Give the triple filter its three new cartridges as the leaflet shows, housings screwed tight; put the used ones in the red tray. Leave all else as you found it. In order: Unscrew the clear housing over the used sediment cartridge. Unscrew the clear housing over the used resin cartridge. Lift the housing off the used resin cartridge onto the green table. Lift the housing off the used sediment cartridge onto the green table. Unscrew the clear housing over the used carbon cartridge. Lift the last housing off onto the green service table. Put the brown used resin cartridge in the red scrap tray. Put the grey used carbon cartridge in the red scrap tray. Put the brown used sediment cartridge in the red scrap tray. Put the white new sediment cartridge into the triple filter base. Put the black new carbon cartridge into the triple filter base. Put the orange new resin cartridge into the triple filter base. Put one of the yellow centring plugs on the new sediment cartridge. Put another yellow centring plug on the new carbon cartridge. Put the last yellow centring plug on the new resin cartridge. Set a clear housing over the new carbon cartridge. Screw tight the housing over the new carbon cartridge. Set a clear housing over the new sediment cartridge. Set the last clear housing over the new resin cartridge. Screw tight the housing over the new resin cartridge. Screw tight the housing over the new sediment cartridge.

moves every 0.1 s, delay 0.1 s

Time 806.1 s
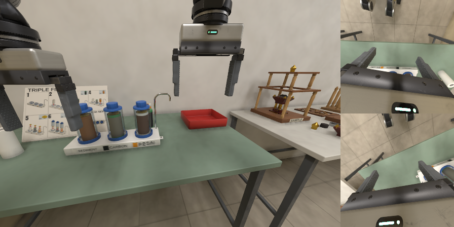C520 R517512313500600500400500500110e565473262 L439524295500600500400500500110e394485241 E500520

hold
E495510
E484535
E471567
E461589
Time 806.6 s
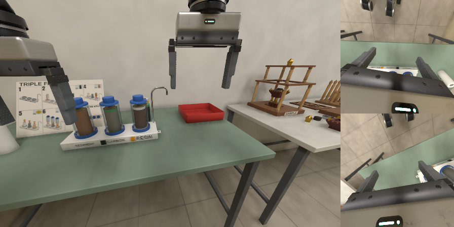C528 R512508315500600500400500494110e563470266 L435521293500600500400500494110e393481236 E497528

E460592
E468572
hold
hold
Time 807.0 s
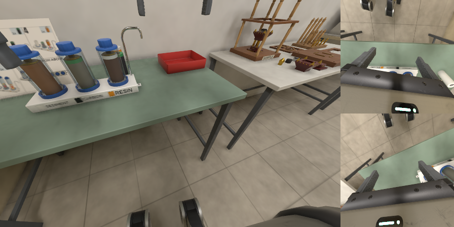C547 R499500319500600500402500480110e556462279 L426513286500600500402500480110e392473224 E488547

hold
hold
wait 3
R500499500 L500499500
R500495500e500495500 L500495500e500495500
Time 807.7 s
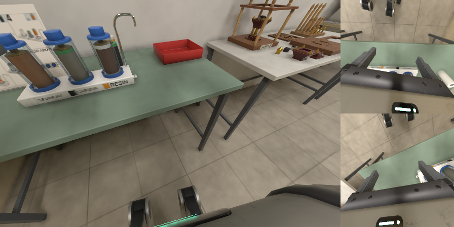C548 R498500320500600500402500479110e556462280 L425513286500600500402500479110e392473224 E488548

R500489500e500489500 L500489500e500489500
R500484500e500483500 L500484500e500483500
R500479500e500480500 L500479500e500480500
R500475500e499479500 L500474500e501478500
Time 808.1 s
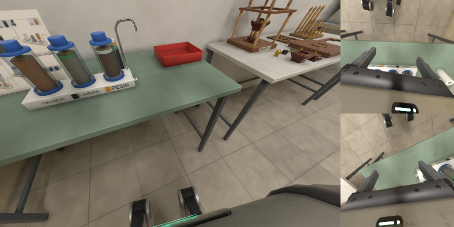C548 R498499320500600500402500479110e555462280 L425512286500600500402500479110e393473224 E488548

R500475500e499479500 L500475500e501478500
R500477500e499479500 L500477500e501478500
R500479500e500479500 L500479500e501479500
R500481500e500480500 L500481500e500480500
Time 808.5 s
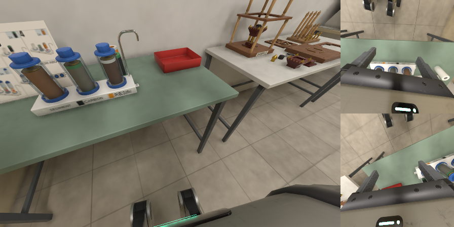C548 R498498320500600500402500479110e555462280 L425511286500600500402500479110e393472224 E488548

R500481500e500480500 L500481500e500480500
R500480500e500480500 L500480500e500480500
R500481500e500480500 L500481500e499480500
R500481500e500480500 L500481500e499480500
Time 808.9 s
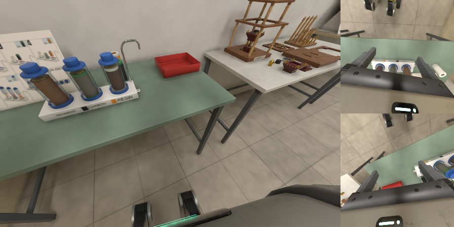C548 R498498320500600500402500479110e555462279 L425511286500600500402500479110e393472224 E488548

R500480500e500480500 L500481500e500480500
R500479500e500480500 L500480500e500480500
R500479500e500480500 L500479500e500480500
R500480500e500480500 L500480500e500480500
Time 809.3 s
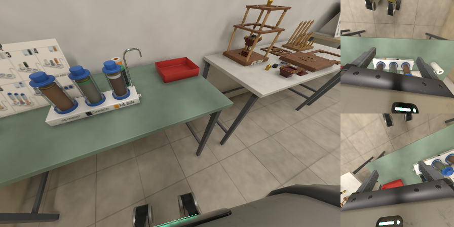C548 R498498320500600500402500479110e555462279 L425511286500600500402500479110e393472224 E488548

R500482500e500480500 L500481500e500480500
R500482500e500480500 L500482500e500480500
R500484500e501480500 L500484500e499481500
R500489500e502483501 L500489500e498485500
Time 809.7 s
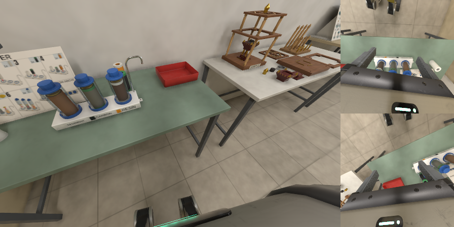C548 R498499320500600500402500479110e555462279 L425512286500600500402500479110e393473224 E488548

R500495500e501491501 L500495500
hold
hold
hold
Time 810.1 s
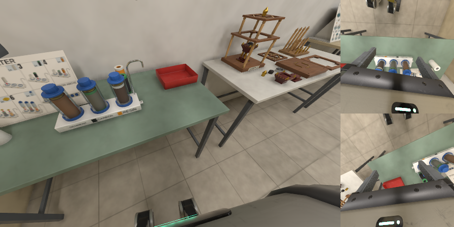C548 R498500320500600500402500479110e556462280 L425513286500600500402500479110e392473224 E488548

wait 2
L499499500
L497499499501499499500
L495499498501497498500
L493499497501497498500e498502490
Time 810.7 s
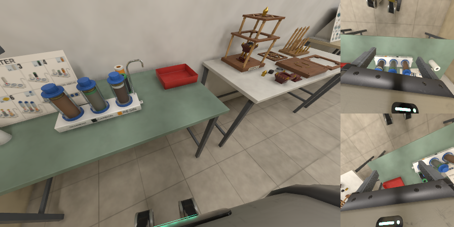C548 R498500320500600500402500479110e556462280 L424513285502600501403502477110e391474222 E488548

L490498496502496497500e498502487
L489498495503495496500e496504485
L487498494503495496500e494506483
L486499493504494495500e494508482
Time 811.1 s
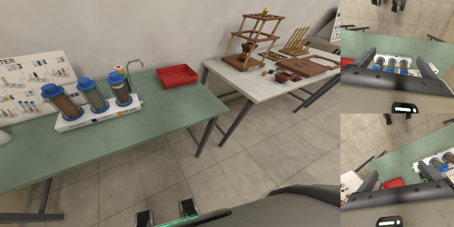C548 R498500320500600500402500479110e556462280 L419512283507600505405508470110e390476216 E488548

L485499493504493493500e492511480
L485500492504493492500e492513480
L484501492504494492500e492515479
L485503492505494491500e491518479
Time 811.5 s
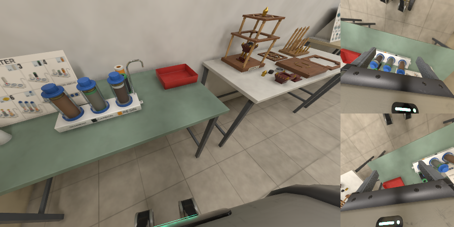C548 R498500320500600500402500479110e556462280 L413512280518598513410521462110e386481207 E488548

L487504493505494489500e490521480
L488506493505495488500e490523481
L490507494505496487500e490525483
L493508496505497487500e489528486
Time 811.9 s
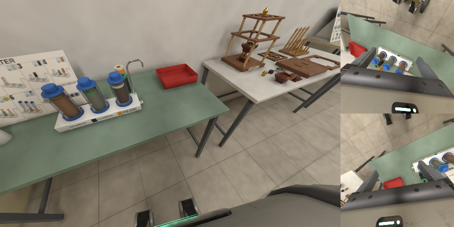C548 R498500320500600500402500479110e556462280 L407514277534591523419541458110e381492198 E488548

L496509498505498486500e489530490
L500510500505500486500e490530493
L504510502505502486500e490531497
L508510505505503485500e490531502
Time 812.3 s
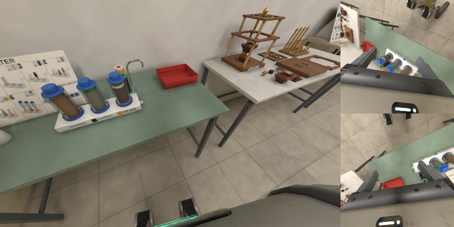C548 R498500320500600500402500479110e556462280 L407518277553580530430560462110e377506195 E488548

L512509507504504485500e490531507
L517508509504506487500e490530512
L521506510503508488500e491525516
L523506511503509489500e491522521
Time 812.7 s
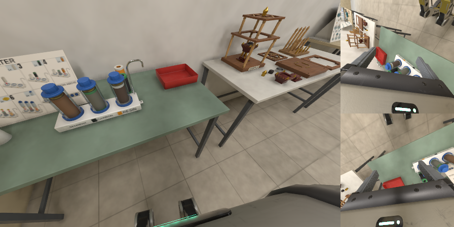C548 R498500320500600500402500479110e556462280 L414522281571565529442576471110e372518200 E488548

L522508512502509492500
L520510513500509497500
Re501500500 L518514514499509501500e495512533
L516516515499509505500e497505533
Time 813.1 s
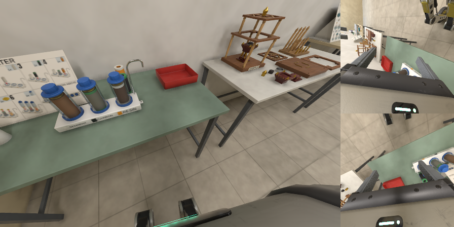C548 R498500320500600500402500479110e556462280 L423526286578560519444580480110e370526212 E488548

Re501499501 L516517516498510509500e499499535
Re500501501 L516518516498509511500e501494535
L514516514498508513500e503491532
L512515512498508514500e505486531
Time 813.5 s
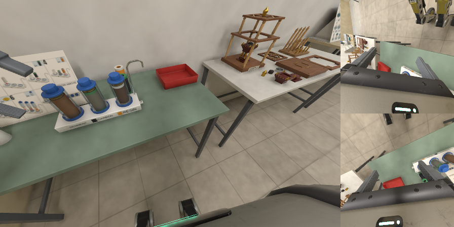C548 R498500320500600500402500479110e556462280 L430534293569572506429569487110e370525228 E488548

L510513512499507515500e506484529
L507511512500506516500e507481525
L505510511500505516500e508479522
L501508509500504517500e509476518
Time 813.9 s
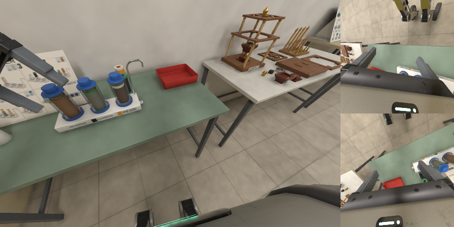C548 R498500320500600500402500479110e556462280 L434539298550586499414550494110e373516239 E488548

L498506508500503517500e509477515
L496504508500502516500e510477513
L495503508501501515500e510478511
L493502507501501515500e510479508
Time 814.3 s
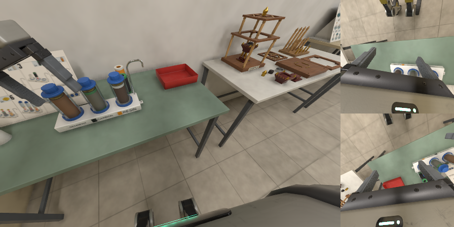C548 R498500320500600500402500479110e556462280 L432541302527596498404527497110e377506245 E488548

L492500506501501514500e509481506
L491499505501500512500e508483504
L492498504501499510500e507485502
L492498504501499509500e507487502
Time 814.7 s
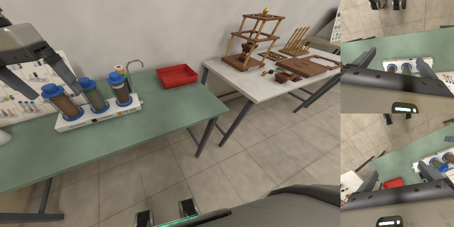C548 R498500320500600500402500479110e556462280 L428541304509600499400509497110e381498247 E488548

L494498503501500507500e506490502
L495498502501500505500e504492500
L497499501500500503500
L499499501500500502500
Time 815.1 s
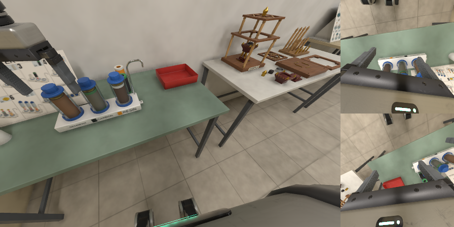C548 R498500320500600500402500479110e556462280 L426540305501600500400501497110e383495248 E488548

L500500500
hold
hold
hold
B501500503
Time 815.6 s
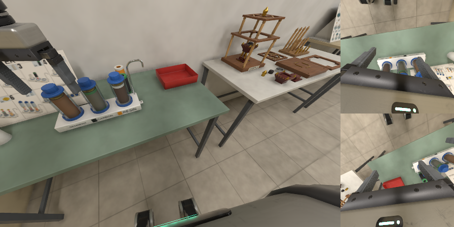C548 R498500320500600500402500479110e556462280 L426540305500600500400500497110e383494248 E488548

B503500513
B507500528
L498500500 B511500542
R498500501 B514501553
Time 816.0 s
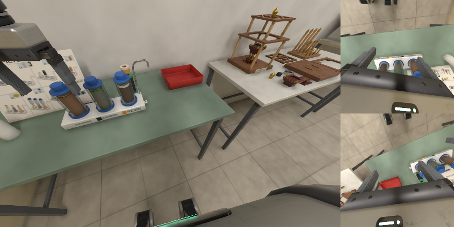C548 R498500320500600500402500479110e556462280 L426540305500600500400500497110e383495248 E488548

B517501562
B518501568
R499500500 B518501572
L500500499 B518501571
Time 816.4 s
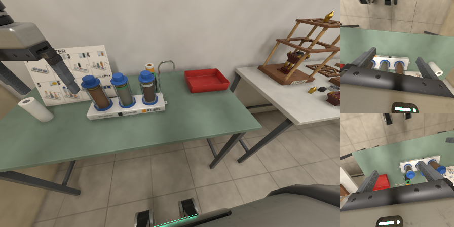C548 R498500320500600500402500479110e555462280 L426540305500600500400500497110e383495247 E488548

B518501568
B516501562
B514501553
R501500499 L500500500 B511501541
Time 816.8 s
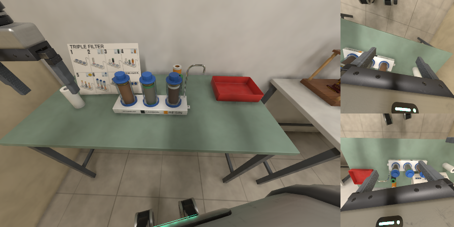C548 R498500320500600500402500479110e555462280 L426540305500600500400500497110e383495247 E488548

B507500527
L501500500 B503500513
R502499499 L502499500 B506500503
B519500499
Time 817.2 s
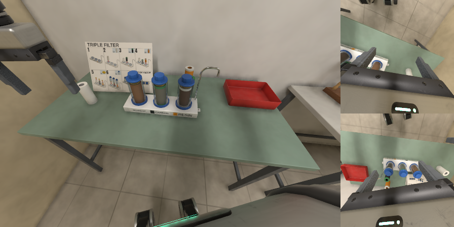C548 R498500320500600500402500479110e556462280 L426540305500600500400500497110e383495248 E488548

R500501502 L500501502 B535500499
B546500500
B550500500
B547500499
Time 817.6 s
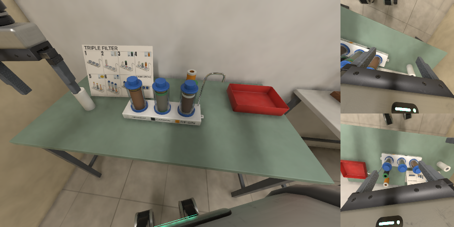C548 R498500320500600500402500479110e556462280 L426540305500600500400500497110e383495248 E488548

B538500499
B523500500
B509500498
B508500490
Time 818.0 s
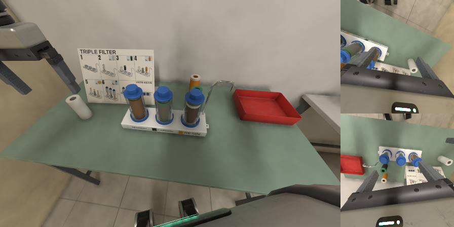C548 R498500320500600500402500479110e556462279 L426541305500600500400500497110e383494247 E488548

B514500482
B514500483
hold
hold
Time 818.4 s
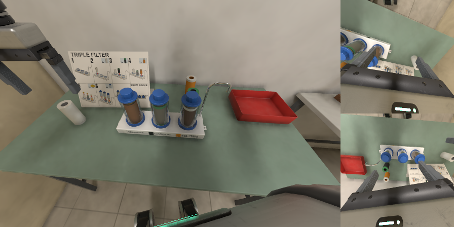C548 R498500320500600499402500479110e556462279 L426541305500600499400500497110e383494247 E488548

hold
hold
hold
hold
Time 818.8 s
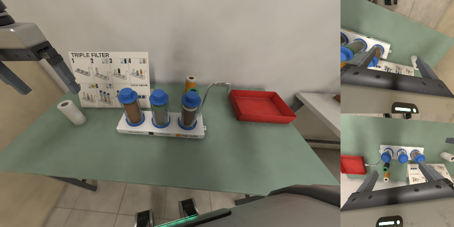C548 R498500320500600500402500479110e556462280 L426540305500600500400500497110e383495248 E488548

hold
R501501500500504500460 L503501504500500500460
R501504502500510500500e504502504 L508504510500499500500
R503509503500521500500e508506510 L517508521500498500500
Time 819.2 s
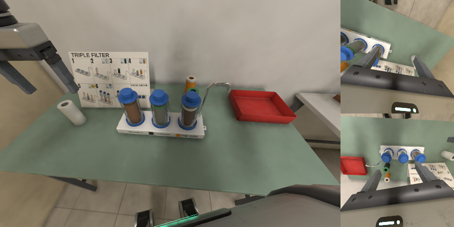C548 R498501320500600500401500486070e557462281 L428541307500600500400500497070e384494250 E488548

R505513504500532500500e510506508 L527512533500497500500
R506515505500539500500e509505505 L534515541500497500500
R507516505500543500500e509505505 L536516545500496500500
R507516504500544500500e510506506 L536517545501496500500
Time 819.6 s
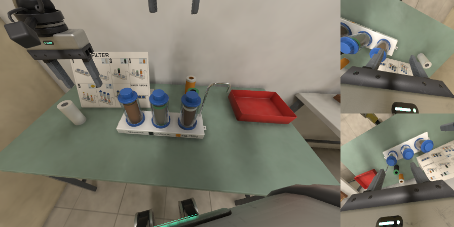C548 R501507322500600500409500541070e561465284 L441547324500600499400500491070e397493267 E488548

R507516505500544500500e510505506 L535517543501496500500
R506516505500543500500e509505506 L527517534501497499500
R506517505500543500500e510507507 L518517522501498499500
R505516504500544500500e509506505 L508513511501499500500
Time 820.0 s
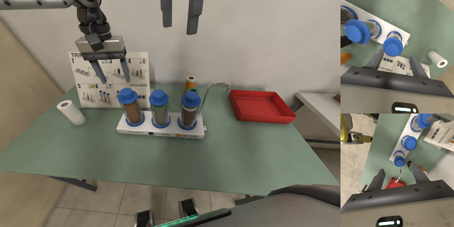C548 R504514324500600500453500588070e565467286 L453555338500600499401500487070e411497279 E488548

R506516504500544500500e509506505 L502507504
R506516504500543500500e508506505 L500502501
R507516505500543500500e508505504
R507516505500544500500e508506505 L500500500
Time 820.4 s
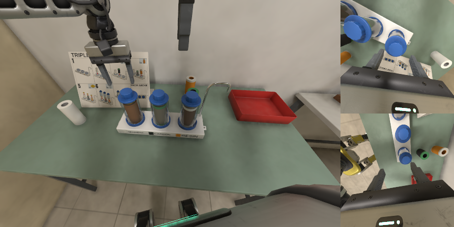C548 R506522326500600500518500598070e568470289 L454557339500600500401500487070e412498280 E488548

R506516504500544500500e507506505
R506516505500544500500e507507505
R506516505500544500500e507508505
R506517505500543500500e506506504
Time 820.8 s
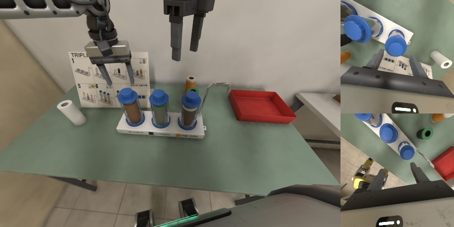C548 R509529328500600500575501566070e571473291 L454557339500600500401500487070e412498280 E488548

R506516505500543500500e505505504
R507516504500544500500e505505504
R507516504500544499500e506507505
R506516505500543500500e506508506
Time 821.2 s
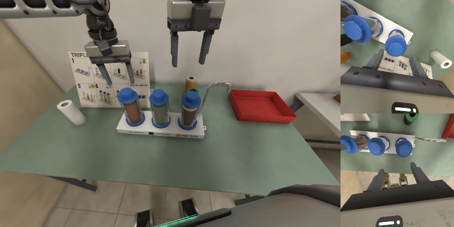C548 R512536330500600500600500506070e574475293 L454557339500600500401500487070e412498280 E488548

R506516505501543500500e506508505
R507517504500544500500e506509506
R506517505500544500500e505509506
R506516505500543500500e505509506
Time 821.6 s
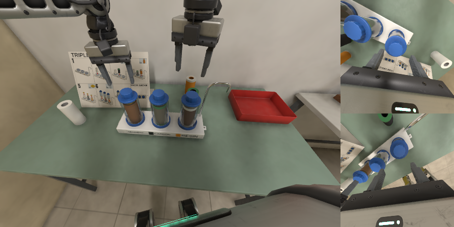C548 R515543332500600500582500443070e576479295 L454557339500600500401500487070e412498280 E488548

R506516504500543500500e506511506
R507516505500543500500e505509505
R507517505500542500500e504508505
R505517503500534500500e504510506
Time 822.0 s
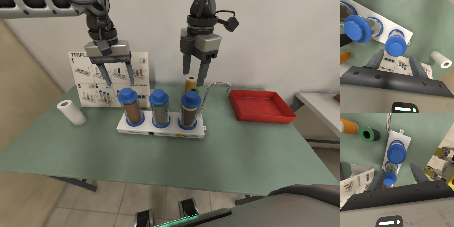C548 R518551334500600500531500405070e579483298 L454556339500600500401500487070e412498280 E488548

R503517502500524500500
R501513501500513500500
R500508501
hold
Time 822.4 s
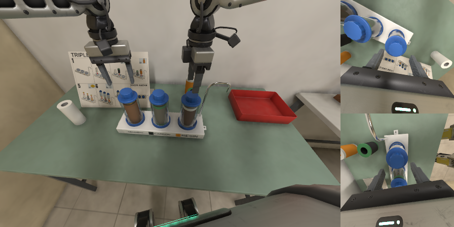C548 R518556335500600500508500400070e579485299 L454556339500600500401500487070e412498280 E488548

hold
hold
R501502499 L501503500
R502507499 L502507501
R502517500 L502516502
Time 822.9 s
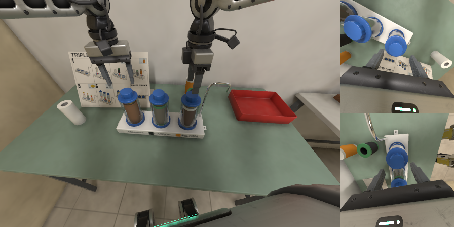C548 R519557335500600500508500400070e580486299 L454557339500600500401500487070e412499281 E488548

R501525500 L502525502
R501526500 L501527501
R501522499 L500522500
R500515499 L500514500
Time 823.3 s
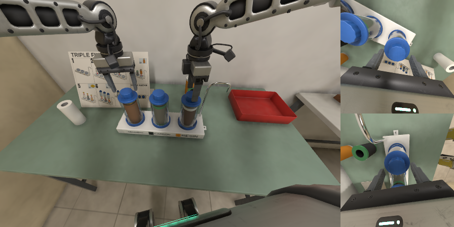C548 R519567335500600500508500400070e579490302 L455567340500600500401500487070e412504282 E488548

R500507500 L500508500
hold
R500501500
hold
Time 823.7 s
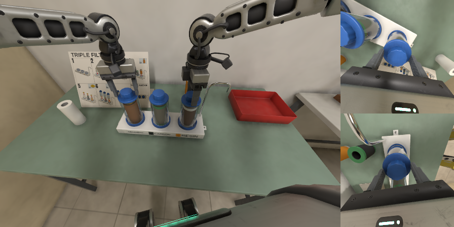C548 R519570335500600500508500400070e579490302 L455570340500600500401500487070e412505283 E488548

hold
R500499500500496500460 L500500500500495500460
R500499500500489500460 L500500500500488500460
R500500500500474500460e506512504 L500500500500474500460
